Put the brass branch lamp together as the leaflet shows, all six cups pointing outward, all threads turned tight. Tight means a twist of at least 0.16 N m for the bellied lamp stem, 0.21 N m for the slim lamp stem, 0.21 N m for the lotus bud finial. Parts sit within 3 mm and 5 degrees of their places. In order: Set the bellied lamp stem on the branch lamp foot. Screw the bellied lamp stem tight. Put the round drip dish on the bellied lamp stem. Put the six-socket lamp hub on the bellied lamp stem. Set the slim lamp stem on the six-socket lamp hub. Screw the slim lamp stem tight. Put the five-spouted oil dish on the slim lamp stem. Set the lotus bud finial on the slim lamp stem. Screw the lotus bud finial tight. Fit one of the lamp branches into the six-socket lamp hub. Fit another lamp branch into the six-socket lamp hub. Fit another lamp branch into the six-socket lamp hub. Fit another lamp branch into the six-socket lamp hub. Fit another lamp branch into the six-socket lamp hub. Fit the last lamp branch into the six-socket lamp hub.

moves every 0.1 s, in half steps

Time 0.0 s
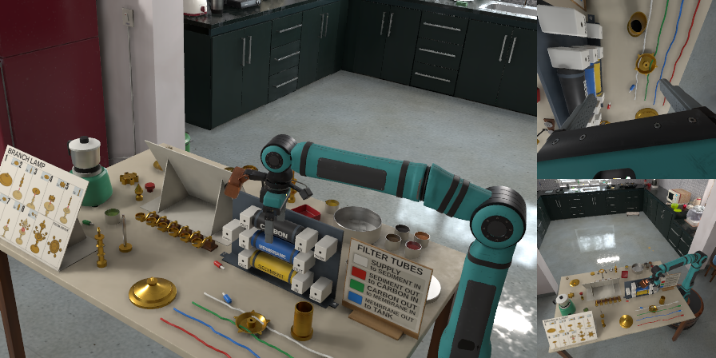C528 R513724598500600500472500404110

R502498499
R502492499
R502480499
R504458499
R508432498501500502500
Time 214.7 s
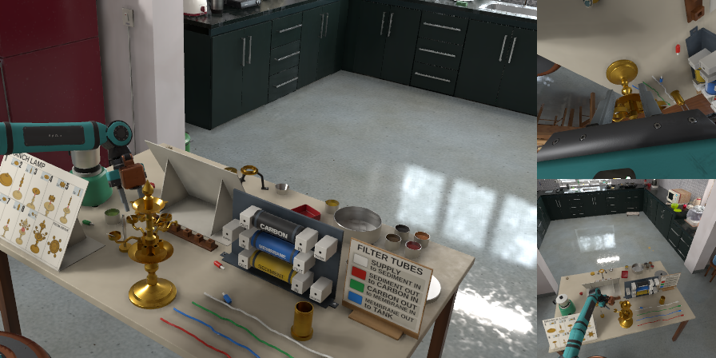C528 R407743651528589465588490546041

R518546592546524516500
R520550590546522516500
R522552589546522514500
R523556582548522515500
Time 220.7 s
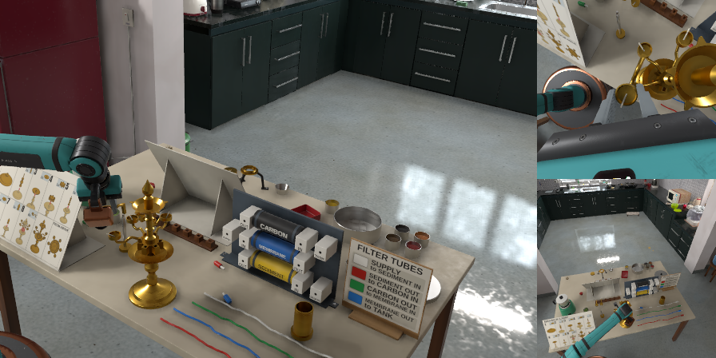C528 R396721606501592540599493515035

R571538375497486506500
R574550393497484506500
R573558414497484508500
R562554449496484507500
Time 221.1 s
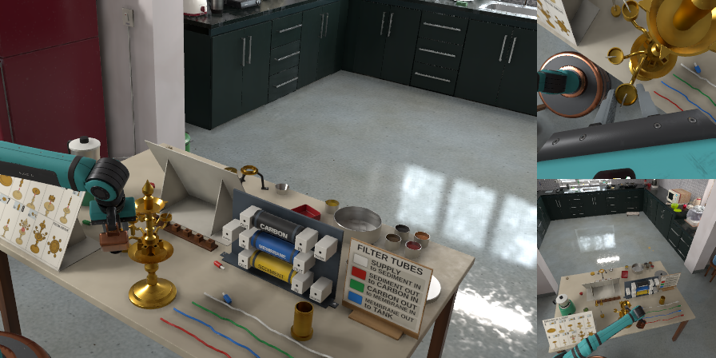C528 R408728588494592538597497522035

R548544487497488505500
R532530519497492503500
R522518535
R512508530500498500500
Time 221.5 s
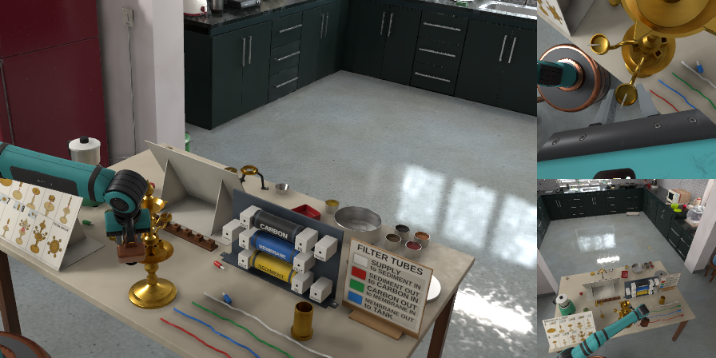C528 R415734588490593536596500528035

hold
hold
hold
hold
R499502502
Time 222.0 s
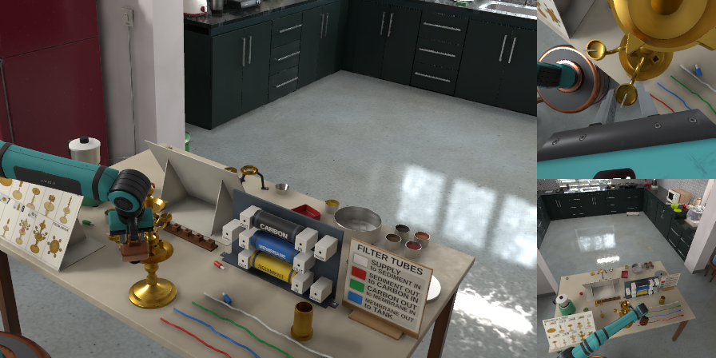C528 R416735590489592537596500528035

R499506504
R499510504
R498510501
R496514501
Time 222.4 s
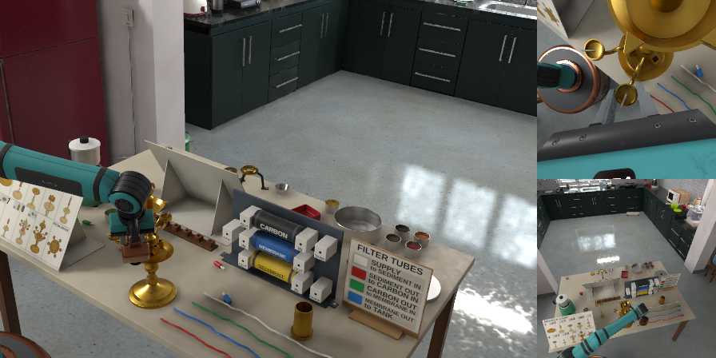C528 R416737590489592537596500528035

R496518499
R498524499
R498524501
R498516501
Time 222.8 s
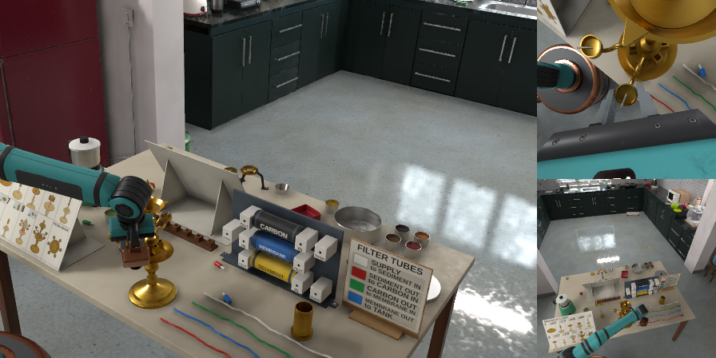C528 R416740590489592537596500529035

hold
hold
hold
R498500499500500500513
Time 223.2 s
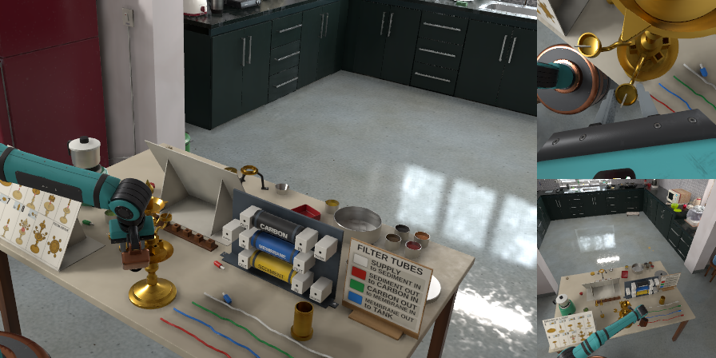C528 R416741590489592537596500528035

hold
hold
R498496501
R499488498
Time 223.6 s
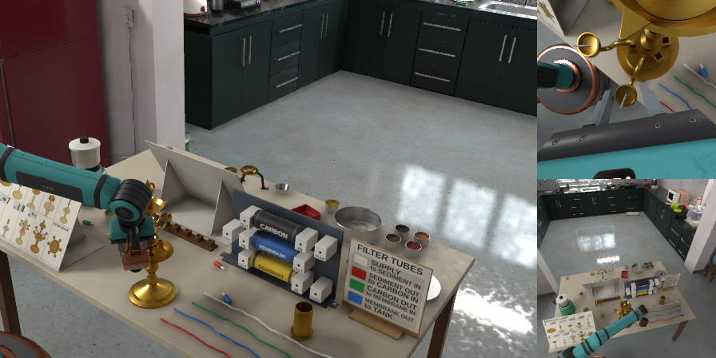C528 R416742590489592537596500528048

R500474492
R490462493501504498500
R470454502501508496500
R443454523500512494497
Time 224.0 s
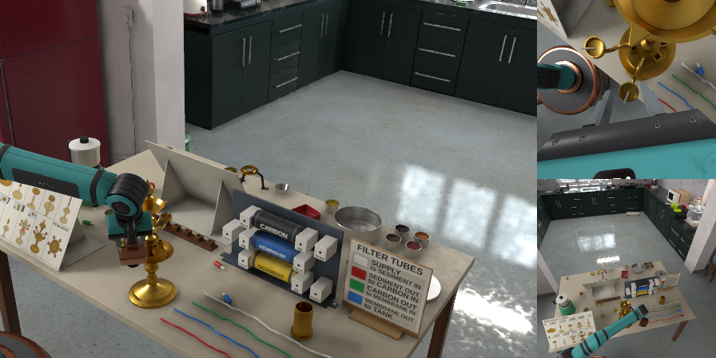C528 R414736590491592537597499526048

R416456547500514492500
R401462571500516494500
R398466591499514494500
R409476609499514496500
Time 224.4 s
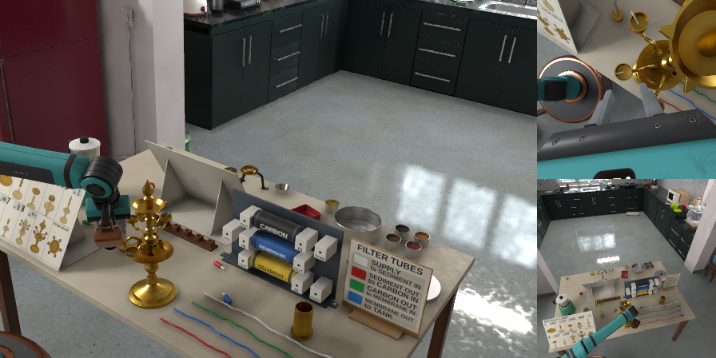C528 R400731601498593537598495518045

R428484623499512496500
R444496634499510496496
R460504641498510498500
R471512645498508498500
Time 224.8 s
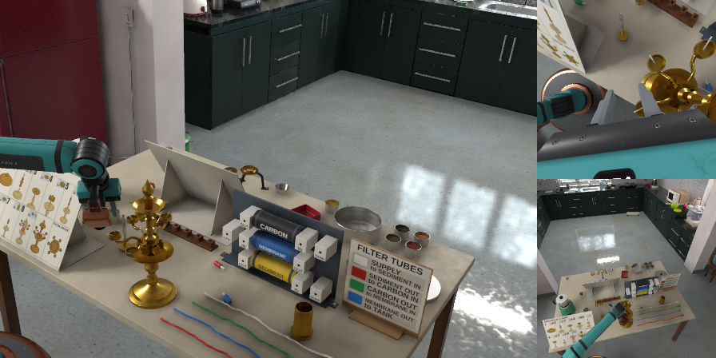C528 R391730622502593535599494512041

R479518647500508500500
R487524647500508500500
R492528648500508500500
R498534646500508500500
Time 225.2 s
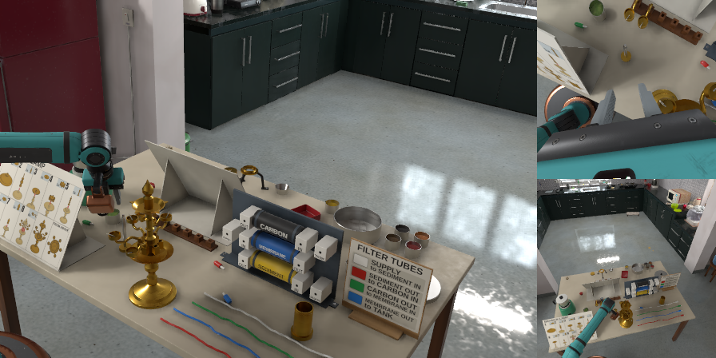C528 R389734645503594534600494507041

R504540645500508500500
R514548639502506500500
R526560634504506500500
R538572624506504502500
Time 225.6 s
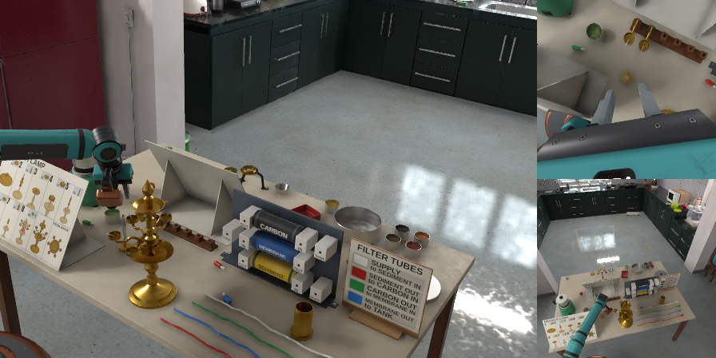C528 R391742667505594534600494504041

R551584610
R561594598508502502500
R565602588508502502500
R564604580510502502500
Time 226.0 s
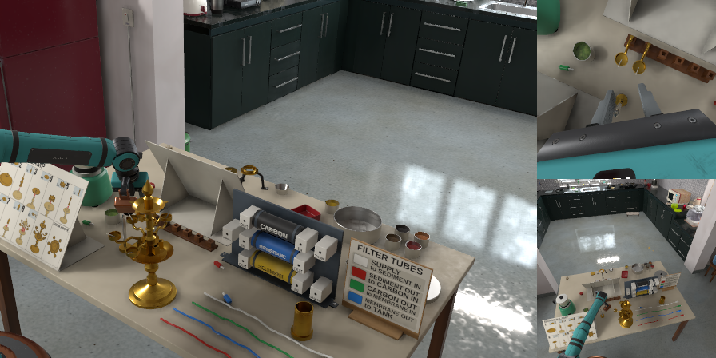C528 R401757683503593537600495502041

R558604571508502502500
R549592561508502502500
R537574547506502502500
R523550532
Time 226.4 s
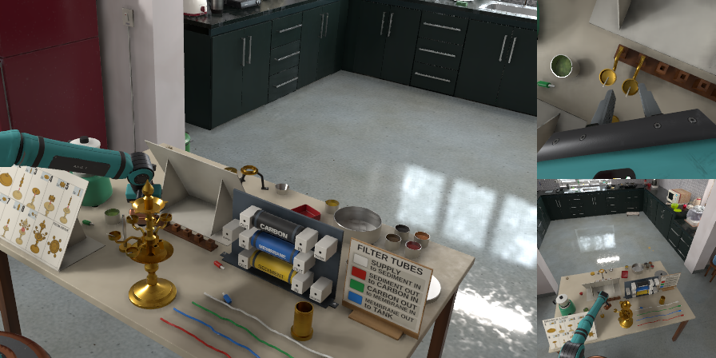C528 R408771692502591541600497501041

R512528516
hold
hold
hold
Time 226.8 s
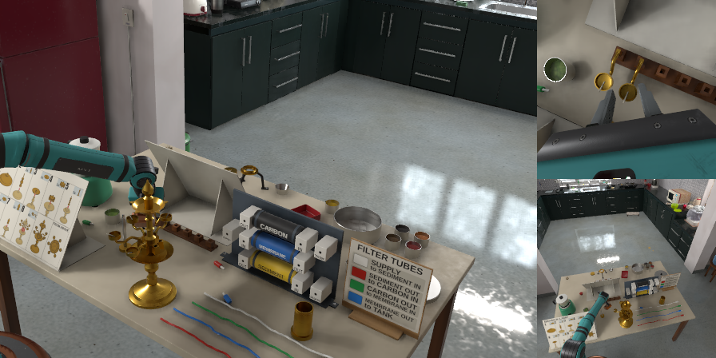C528 R409774694502591541600497501041

R500498500
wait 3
R500498500
hold
hold
R500506498
R500516498
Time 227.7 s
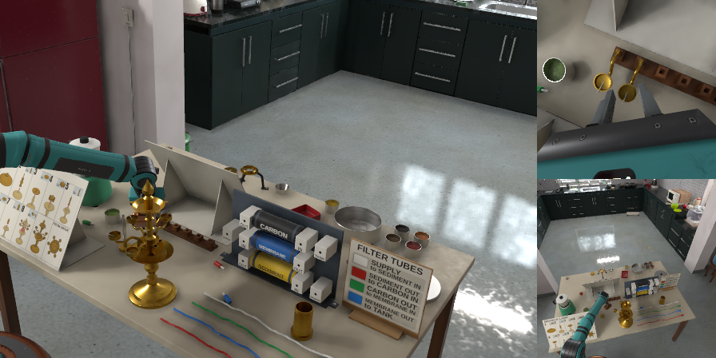C528 R410775694502591541600497501041

R500526498502500500500
R498532500
R498532500
R498530500
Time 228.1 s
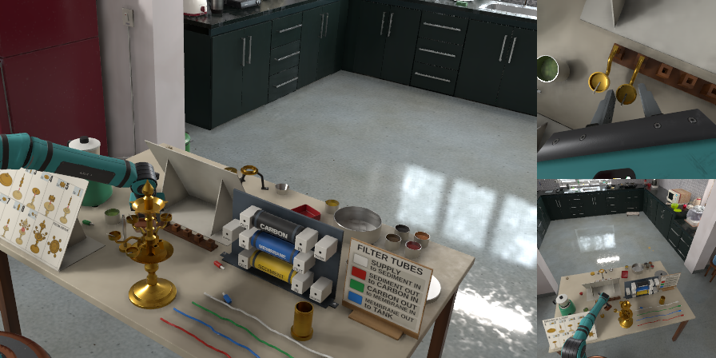C528 R410780694502591542600497501041

R498520498
R498510498
hold
R498498500500500500460
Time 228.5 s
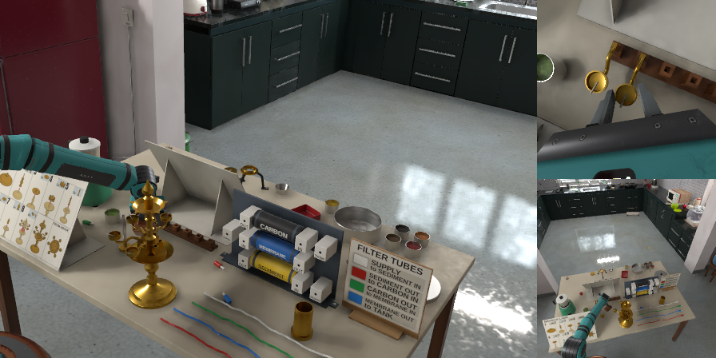C528 R410782694502591542600497501041

hold
hold
R500498500
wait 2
R500482500
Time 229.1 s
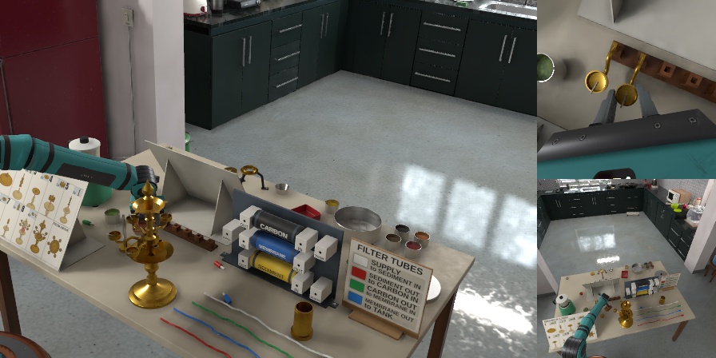C528 R410782694502591542600498501035

R500466498500500498500
R500442498500496498500
R500426494498492498500
R510406482494484498500
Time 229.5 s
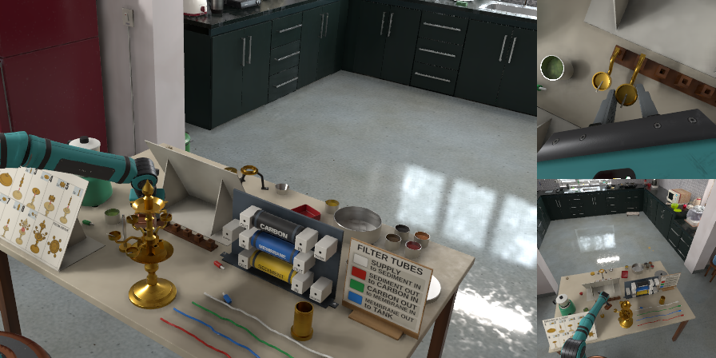C528 R410774693501591541600497504035

R521390471492474498500
R534382456490468499500
R545380444490466499500
R553384435490466499500
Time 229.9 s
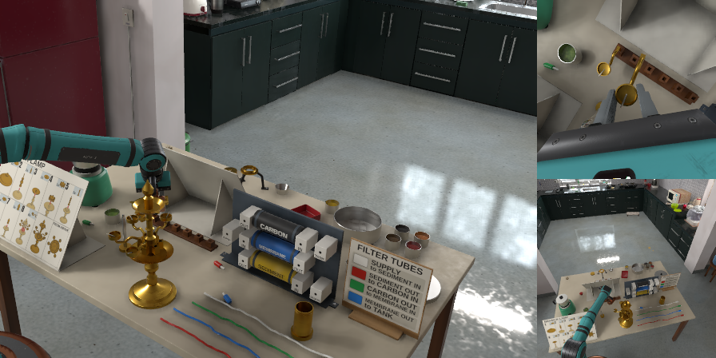C528 R415756687496593536598497520035

R559388425492466499500
R563396416492466500500
R568406407494466500500
R570422397496466501500
